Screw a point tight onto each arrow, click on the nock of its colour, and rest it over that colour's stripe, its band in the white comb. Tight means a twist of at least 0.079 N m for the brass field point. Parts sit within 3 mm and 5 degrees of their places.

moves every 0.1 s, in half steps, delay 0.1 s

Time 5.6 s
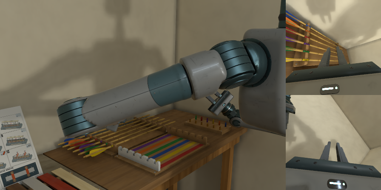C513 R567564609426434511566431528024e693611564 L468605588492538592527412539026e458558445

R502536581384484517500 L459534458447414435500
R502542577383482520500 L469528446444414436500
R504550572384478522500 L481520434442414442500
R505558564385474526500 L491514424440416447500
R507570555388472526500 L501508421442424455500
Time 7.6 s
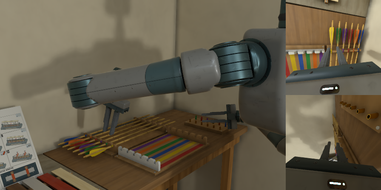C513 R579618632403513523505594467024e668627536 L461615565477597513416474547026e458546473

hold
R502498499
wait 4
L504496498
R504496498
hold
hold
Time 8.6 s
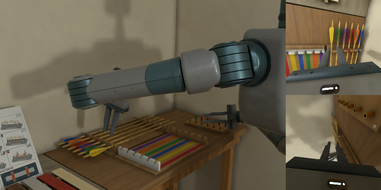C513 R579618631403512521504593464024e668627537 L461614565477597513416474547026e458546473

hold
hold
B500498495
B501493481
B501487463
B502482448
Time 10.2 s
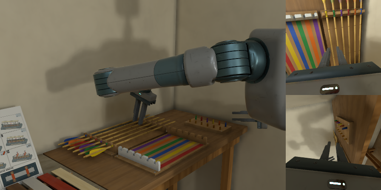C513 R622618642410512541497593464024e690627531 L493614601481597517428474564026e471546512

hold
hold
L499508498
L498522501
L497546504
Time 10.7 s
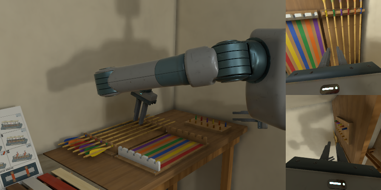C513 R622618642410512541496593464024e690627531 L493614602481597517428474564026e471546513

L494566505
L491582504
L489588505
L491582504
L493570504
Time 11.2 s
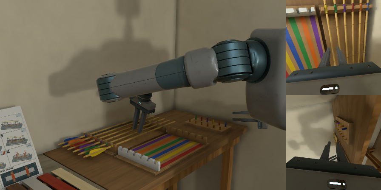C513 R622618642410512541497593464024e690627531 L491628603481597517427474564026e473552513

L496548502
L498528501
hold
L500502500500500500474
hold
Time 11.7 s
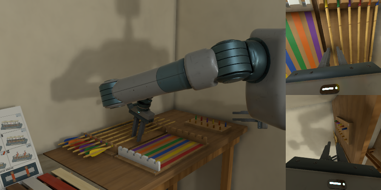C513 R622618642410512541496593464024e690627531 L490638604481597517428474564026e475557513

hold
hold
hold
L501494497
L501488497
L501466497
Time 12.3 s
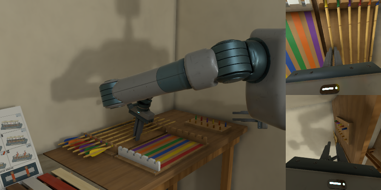C513 R622618642410512541496593464024e690627531 L490638604481597517428474564007e475557514

L502442499501500502500
L504420500504502509500e487462502
L509410500511504517500e487460502
L512416505519508533500
L516420514527514549500
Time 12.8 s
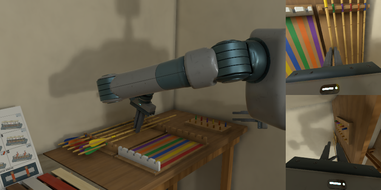C513 R622618642410512541496593464024e690627531 L491627604477595519429470564007e473552513

L519418529535524565500
L522402545538534577500
L528380562536544581500
L537362575529550581500e521462556
L555344589522554581500e528444571
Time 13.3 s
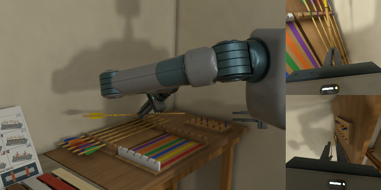C513 R622618642410512541496593464024e690627531 L494609610446571546463431563007e474549517

L577334596513556581500e536428581
L605326600505556578500e552414595
L632326600498554577500e564404602
L662332596493550575500e582394611
L686344591490546574500e608392618
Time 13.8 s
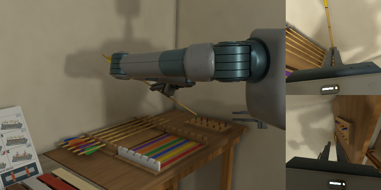C513 R622618642410512541496593464024e690627531 L514573632442530576536426556007e482534533

L710358581487542573500e628390619
L727376571486540572500e653394616
L742398556487536569500e669404606
L749418542489534568500e680420594
L750438528492534564500e686434578
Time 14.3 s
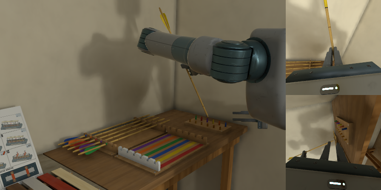C513 R623618642410512541496593464024e690627531 L558547647456511589581461544007e509512557

L739458513494532559500e677448560
L705482503497530548500e650468542
L661504496498524537500
L605526495498518523500
L559542493
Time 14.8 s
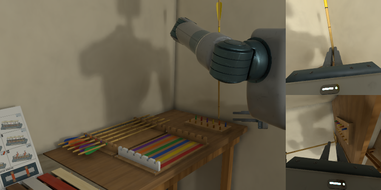C513 R623618642410512541496593464024e690627531 L601541650473500596596496527007e543502569

L525544497498506505500
L507536496
L501524497
L500514496
hold
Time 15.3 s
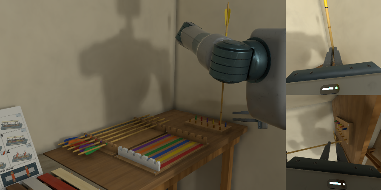C513 R623618642410512541496593464024e690627531 L607549650477500597597500523007e549507571

hold
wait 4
L496496496
hold
hold
hold
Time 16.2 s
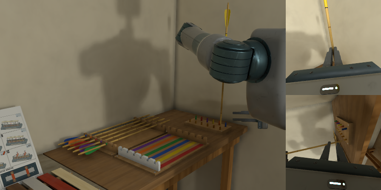C513 R623618642410512541496593464024e690627531 L606550650477500597597500523007e549507571

hold
L501498497
L500500500
L500506500
L500512500
L499518498
L499518498
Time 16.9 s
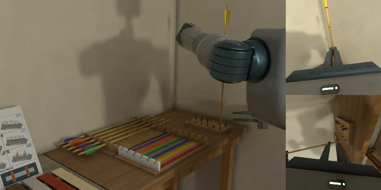C513 R623618642410512541496593464024e690627531 L606550650477500597597500523007e550508571

L498514496
hold
hold
hold
R501498497511498495500 L499504498
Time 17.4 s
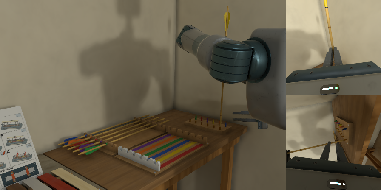C513 R623618642410512541496593464024e690627531 L606553650477500597597500523007e550510572

R503498496524496490500 L499510498
R506496495549494478500 L501512497500502500500
R508496494572490469500 L501508497500508500500
R512496492597488456500 L503506496500520500500
R513496491614484450500 L501506497500532500500
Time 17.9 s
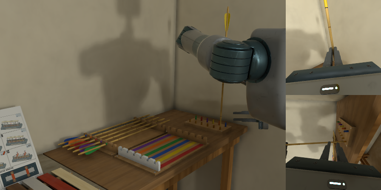C513 R624618642410512541507599485024e692626531 L607554650478500597597500522007e550511572

R513498491621484447500 L502506499500540500500e434474484
R512496492617484449500 L503508496500540500500
R510496493600486455500 L503508496498530501500
R508496494581490464500e508500498 L502504495498518501500
R507498496551494477500 L501494497
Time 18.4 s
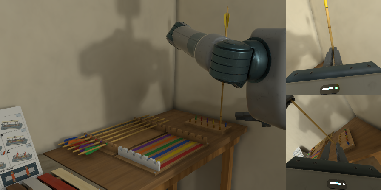C513 R626618640410512541536572560024e697625530 L607554650501499600600500499007e539507569

R503498496528496488500 L500478496
R501498497511498495500 L496456496497500499500
L486438489498498496500
R500496496502500499500 L460436478501492488500e467464483
L426444463505484478500e447482479
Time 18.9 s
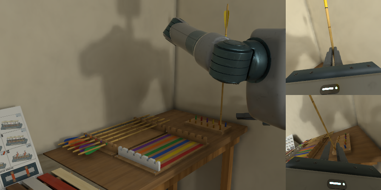C513 R627618640410512541541552575024e698626529 L607550650504500600600499496007e536502567

L376452443504472462500e418502469
L333460429501460448500e392516458
R496496496504500498500 L301472418496452437500e374526444
R494490492511498495500 L286488414490446431500
R489478483530492488500 L283512413484440427500
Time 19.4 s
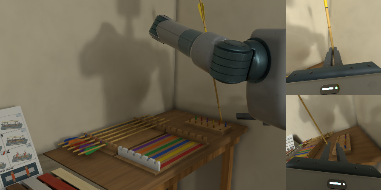C513 R627618640410512541541551575024e698626529 L583540640485502599595473515007e518501560

R485466474552484479500 L285536413473438424500e365552413
R477450462583476470500 L294564413463436420500e369552402
R472436452607468465500 L304586412451436415500e374546390
R465426444624464467500 L324612406439438412500
R464420440633460472500 L346630402429440410500
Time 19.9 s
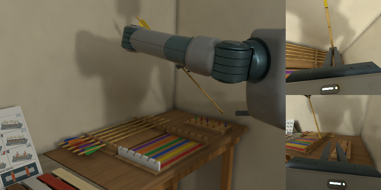C513 R624611635407511535536511593024e701625530 L540548624456538581554440558007e490510542

R462420436636456477500e502490539 L377648396416448408500
R464418435640452482500e497488553 L406654392407454408500
R464420435640452486500 L441646395404466409500
R465422435640450491500 L470628403407476417500
R466424436638452494500 L491598424426486432500
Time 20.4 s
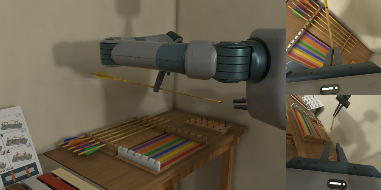C513 R617596624401506515507431572024e702623538 L515575606474591532498467594007e473521523

R470428439635454498500 L504566445446492451500
R475436445619462501500 L505536466469496473500
R480446454598470505500
R488464468565480506500e481492534
R493478481538488505500
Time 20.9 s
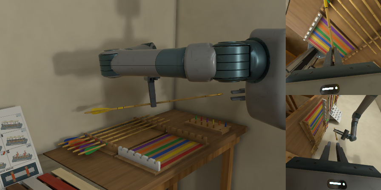C513 R609581612401509488494402480024e701619551 L512592593512598487485515598007e474530522

R498490492517494503500
hold
hold
hold
hold
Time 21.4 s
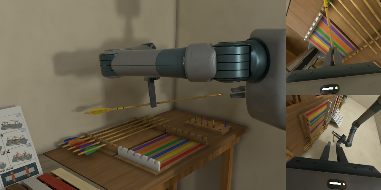C513 R608578609402510484497407463024e699619553 L513592593512598486485515598007e474530523

hold
L504498498
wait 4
R488498495
R472500494
R448500490502498499500
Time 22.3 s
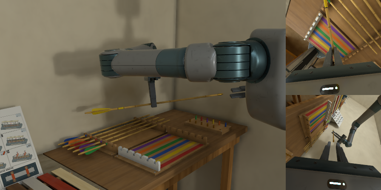C513 R608578609402510484497407463024e699619553 L513592593512598486485515598007e474530523

R429502488
R424504486
R429504488
R451502491
R472500494499500498476
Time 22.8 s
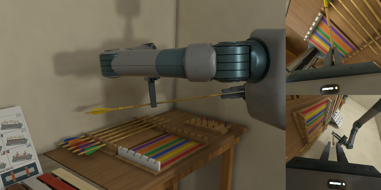C513 R595579608402510483497407463024e691620555 L513592593512598486485515598007e474530523

hold
hold
hold
R499500498493502499500
R498498496454506492500e490502498 L504498500502500499500
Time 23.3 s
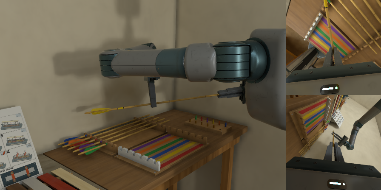C513 R592579607402511483496407463009e689620555 L513592593512598486485515598007e474530523

R498498496410510484500 L504498500504500500500
R498498496375514477500 L504498500512500501500
R499498498360514474500e500498504 L504498500517500503500
R499498498353516474500 L505498502524498504500
R501498497353516473500 L504498503529498504500
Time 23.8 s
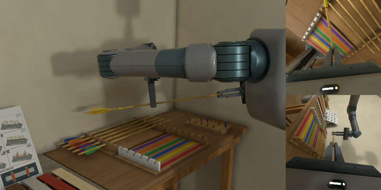C513 R592580607402510483485406531009e689620555 L512592593511599492484509598007e472530520

R498498496351516474500e502498504 L504498503533498504500
R500498496351516474500 L504498503536498505500
R499498498353516473500 L504496503536498505500
R499498498353516473500e503498505 L504496504537498506500
R499498498353516474500 L504496504536498505500
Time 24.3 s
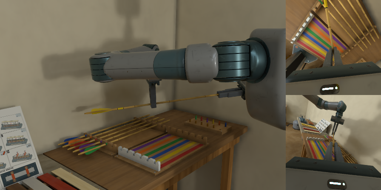C513 R592579607402511483482483597009e691620555 L512592594507599516482486597007e467532510

R501500497352516475500 L504496504537498506500
R499500498352516475500e503498505 L504496503537498506500
R501500497351514474500 L504496503538498505500
R499498498353514473500e503498505 L504496503538498504500
R499498498353516473500 L504496504538500504500
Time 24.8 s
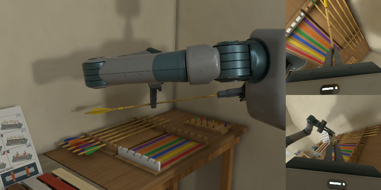C513 R592580607402510483498578563009e692619556 L512592595501591541481460590007e463535499

R499498498353516474500 L504494504536500505500
R501498497353516474500e506498504 L504494504537500506500
R501498497352516475500 L505494502537498506500e493522454
R501498497352516475500 L505494502537498506500
R499498498352516475500 L505494502536500505500
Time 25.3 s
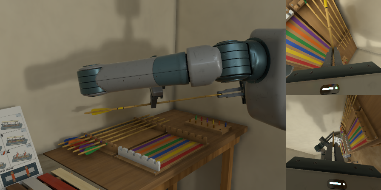C513 R592580607402511484515596475009e694619556 L512591596497580560481440578007e461540489

R499498498353516474500e507496505 L505494502531500505500
R499500498353516474500 L504496500527500505500
R499498498353516474500 L504496500520502504500
R499498498356516475500e507496505 L504496500514502502500
R501498497390512481500
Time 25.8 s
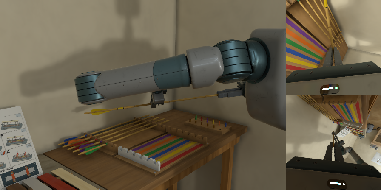C513 R591580607402511484518512402009e696618557 L511591597493565576482424563007e461545482

R501498497435506490500 L506498499
R501500497473502495500 L506498499
hold
hold
R499498498
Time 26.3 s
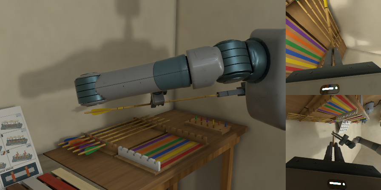C513 R592580607402511483513473405009e698617558 L512591597493563577482423561007e461546480

R499498498500500500511
hold
hold
hold
R504498498520498504500
R504498498562494512500 L501498497497500499500
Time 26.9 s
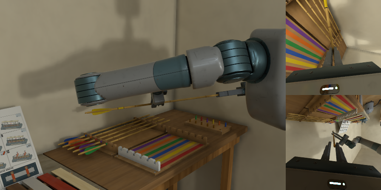C513 R591580607402511483513473405020e697617558 L512591597494563578482423561007e461546480

R504498498604490520500e487504495 L501498497493500499500
R502498499632486524500 L503500496486500498500
R502498499642484526500 L503500496480502496500
R502500499647484526500e484504499 L503502496473502495500
R502498499647484527500 L503502496466504495500
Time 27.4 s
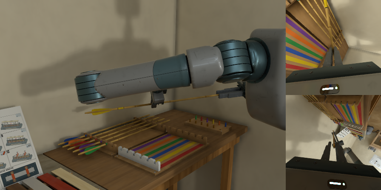C513 R591579607402510484519529406020e696618557 L512591597494566575482426565007e461544482

R502498499647484527500 L504502496462504495500
R502498499647484527500 L504500494459504494500
R504498498647486526500e486504498 L503500492459504494500
R504498498647486527500 L503500492458504492500
R503498496647486527500 L505500491458504492500
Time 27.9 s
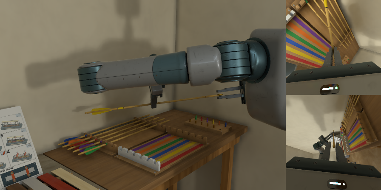C513 R591580607402510483512599490020e694619557 L512592596499584554481447583007e462537492

R501498497648484525500e487502500 L503500492459504494500
R501498497648484525500 L505498493459504494500
R502498499648484525500 L504498494459504494500
R502500499647484527500 L504498494459502494500
R502498499647484527500e488502499 L503498492459504494500
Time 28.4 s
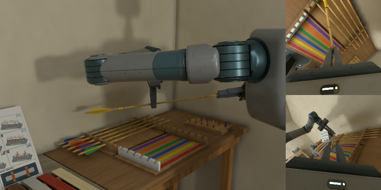C513 R591579607402511483492558581020e691619556 L512592595505596527482474595007e465533504

R502498499647484527500 L505498491459504494500
R502498499647486527500 L505498491461504493500
R504498498647486526500e488502499 L503496492461504493500
R503500496647486526500 L503498492462504495500
R503498496647484526500 L503496492462504495500
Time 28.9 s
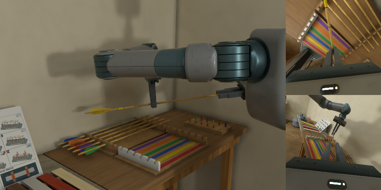C513 R591580607402510483481467593020e690620555 L513592594510599501484501599007e471530517

R501498497647484527500 L504496494467502496500
R501498497647484527500e489500501 L502496495474502497500
R501498497647484527500 L503496496481502498500
R501498497637486524500 L502496495487502497500
R501498497597490516500
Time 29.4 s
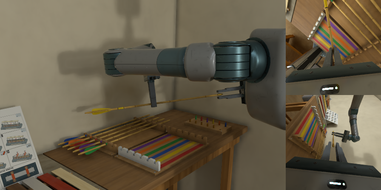C513 R591580607402510483489401505020e689620555 L513592593513596476487526596007e477530528

R502498499554494509480
hold
hold
hold
R501498497488502499500
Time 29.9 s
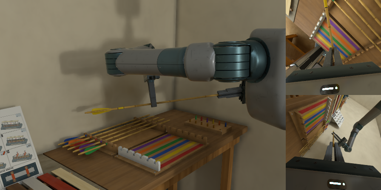C513 R591580607402511483496407463009e689620555 L513592592514595473487529595007e478530529

R501498497449506492500e493502499 L502498499503500501500
R501498497404510483500 L502498499507500501500
R501498497372514476500 L502498499513498503500e488492486
R501498497358516474500e500498504 L500500500520498504500
R501498497355516474500 L501500502527498505500
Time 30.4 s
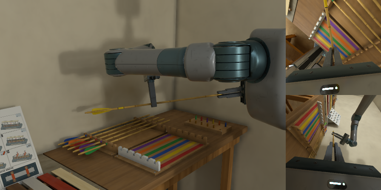C513 R591580607402511483489401503009e689620555 L513592593514596476487526596007e477529528

R499498498353516474500 L499500503532498506500
R499498498353516474500e502496504 L499498503537498506500
R501498497353516473500 L499498503539496507500
R501498497353516473500e500498504 L502498504541496506500
R502498499353516473500 L502498504541498506500
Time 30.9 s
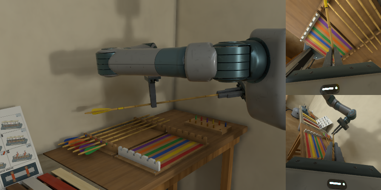C513 R591580607402510483480455587009e690620555 L513592593510599498484504599007e471529517

R502498499353516474500 L500496504541498506500
R502498499353516474500e504498504 L500496504541498506500
R502498499353516474500 L502496504541498506500
R502498499353516473500 L502496504541498506500
R502498499353516473500e505496506 L502494504541498506500
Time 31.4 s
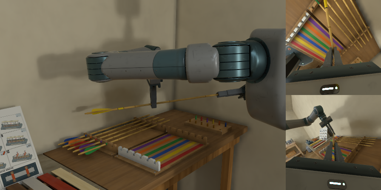C513 R591580607402510483492556583009e691619556 L512592595504596527481475595007e465531504

R502498499353516474500 L502496504541498506500
R501500497353516474500 L502494504541498506500
R501500497353516474500e504498504 L501494502541500506500
R502498499352516475500 L502494504541500506500
R502498499352516475500 L502494504541500506500
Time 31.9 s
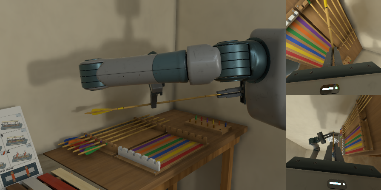C513 R591580607402511484512599493009e693619556 L512592596499585553480448583007e462536492

R504498498352514475500e508496507 L504494503538498505500
R504498498353514474500 L503492501534500505500
R504498498353514474500e504496504 L503494501529500505500
R502498499353516474500 L502494499522500505500
R502498499358516474500 L502496499517500503500
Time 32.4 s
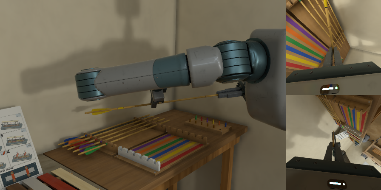C513 R591580607402511483520541411009e695618557 L512591597494568573482427566007e461543483

R502498499395512481500
R502498499439506490500
L504498498
hold
hold
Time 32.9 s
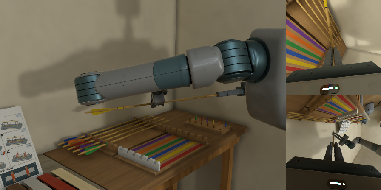C513 R591580607402510483514474404009e697617558 L512590597493562578482423561007e461545480

hold
R504498498500500500500 L504498498500504500500
R502498499500500500511
hold
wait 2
R503498496505500502500 L502498499500498500500
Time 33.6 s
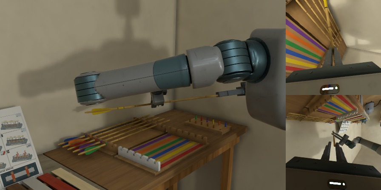C513 R591580607402511483513473405020e697617558 L512591597494563578483423561007e461545480

R503498496542496508500e489504496 L502498499497498499500
R503498496586492515500 L504498498496500500500
R502498499622486522500 L503498496488500499500
R502500499639486525500e484504499 L503500496483502497500
R502500499647484526500 L503500496475502495500
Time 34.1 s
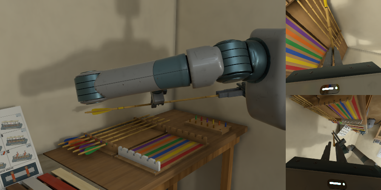C513 R591579607402510484517510402020e696618557 L512591597494565576483424563007e461545481

R502500499647484527500 L502502495468502494500
R502498499647484527500e486504498 L502500495463502494500
R502498499647484527500 L504500494461504493500
R504498498647484526500 L504500494459504494500
R504498498648486525500e487502500 L504500494459504494500
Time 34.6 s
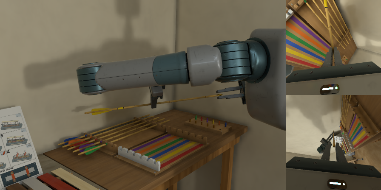C513 R591580607402510483514595472020e694619556 L512592596499581558481443580007e461539489

R503498496647484527500 L504500494459504494500
R501498497647484527500 L505500493459504494500
R501498497647484527500 L505500491459504494500
R502498499647486526500e488502499 L503498492459504494500e521474565
R502498499647486526500 L503498492459504494500
